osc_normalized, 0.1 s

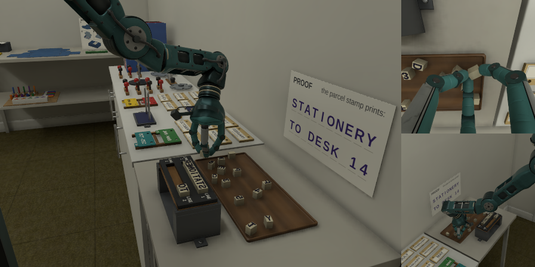R 485 91 781, -1 1 -100, 49 87 1, 14, tips 0 -8 153, 25 14 153, -7 4 153. Base. Camera 236 -663 1173, 27 88 -39, 96 -29 0

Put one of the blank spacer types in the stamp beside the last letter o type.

[-0.008, -0.093, 0.090, 0.021, 0.008, 0.138, 1.00, 0.000, 0.000, 0.000, 0.000, 0.000, 0.000, 0.000, 0.000, 0.000, 0.000, 0.000, 0.000]
